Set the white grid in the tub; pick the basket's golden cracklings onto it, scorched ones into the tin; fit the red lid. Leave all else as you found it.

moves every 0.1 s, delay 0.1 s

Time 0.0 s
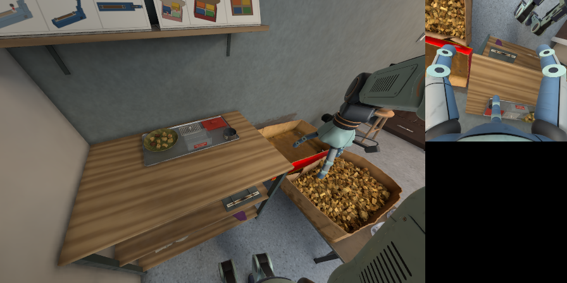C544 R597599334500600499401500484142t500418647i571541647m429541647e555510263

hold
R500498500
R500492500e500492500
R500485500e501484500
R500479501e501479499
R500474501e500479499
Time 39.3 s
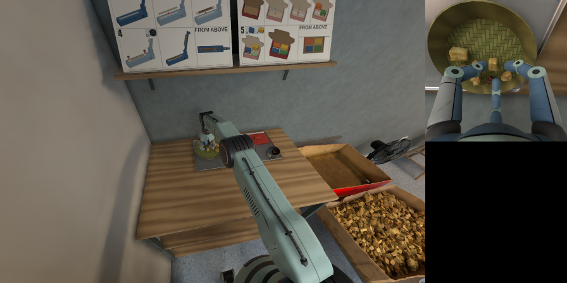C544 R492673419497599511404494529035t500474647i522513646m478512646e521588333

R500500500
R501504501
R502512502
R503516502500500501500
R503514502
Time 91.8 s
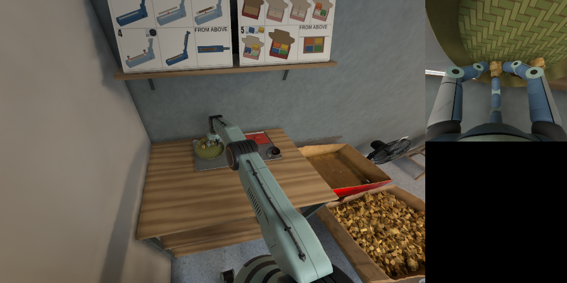C544 R501679436492595531402487514029t500477646i519511646m481511646e527597335

hold
Rt500506500i496497500m504497500
hold
Rt500506500i495497500m505497500
Rt500501500i499500500m505497500
Rt500500499m505497500
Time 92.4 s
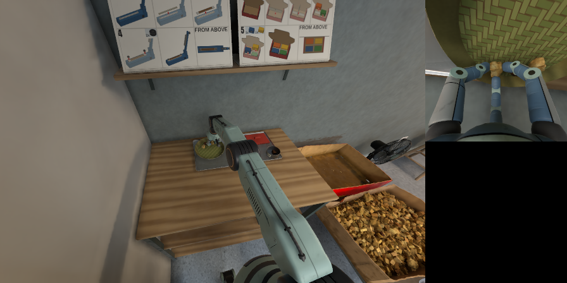C544 R501679436492595531402487514024t500480647i518511647m483510647e527597335

Rt500505498i495496498m503498498
Rt500509497i490493495m506497496
Rt500507498i492494496m504498497
hold
hold
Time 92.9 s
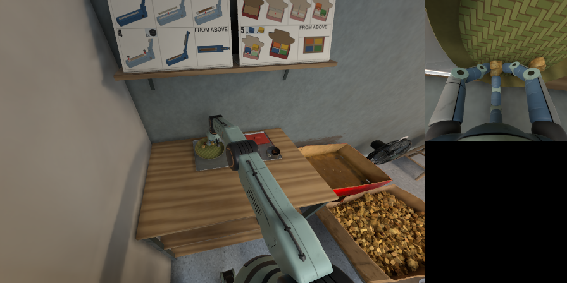C544 R501679436492595531402487514020t500482647i516511647m486508646e527597335

Ri494493497
R500499500
R500498500t500506497
R500498500i493493496
R500497500
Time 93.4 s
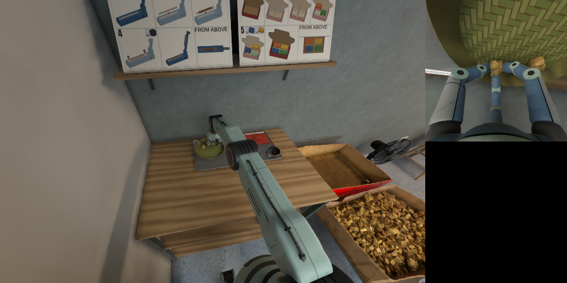C544 R501678436492595531402487514020t500482647i517511647m487508646e527597335

R501492499i493492496
R505488497499499499500
R514483493498494498500
R522481488497489498500
R528482485497485497500
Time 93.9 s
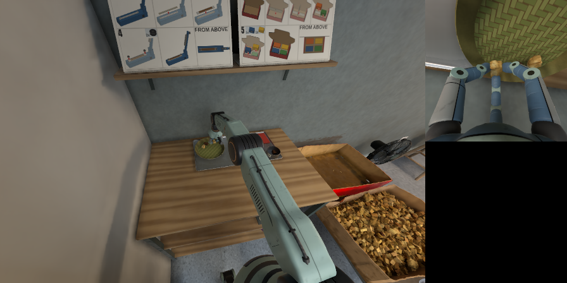C544 R506672434491595529401489508020t500481647i517510647m487508646e529589335

R531487484496483496500
R530490484496482496500
R529491485496482496500
R529492485495483496500
R529493485495483496500
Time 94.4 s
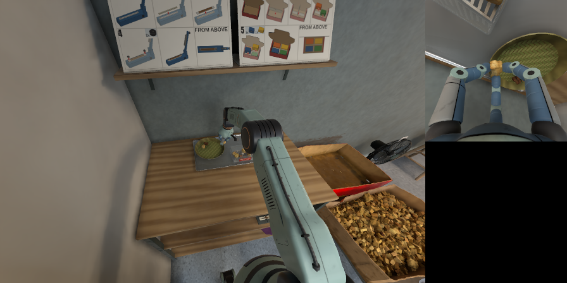C544 R522666425490598519403495476020t500481647i517510647m487508646e537572333

R530494485496482496500
R529495484496482496500t500507498i493492496m502499499
R531495483495482496500
R532496483496483496500
R529500485497485496500
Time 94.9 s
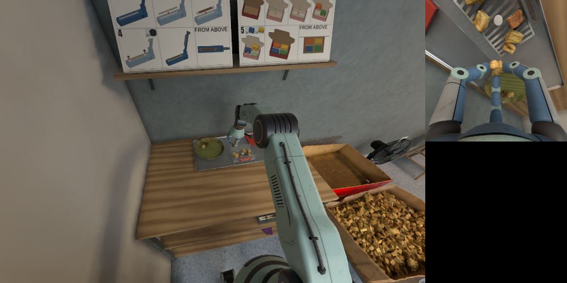C544 R538662415492599508416498445020t500481647i517510647m486508646e545565331

R524505488497488497500
R513504493498493498500
R504502497
hold
R500500500499500500500
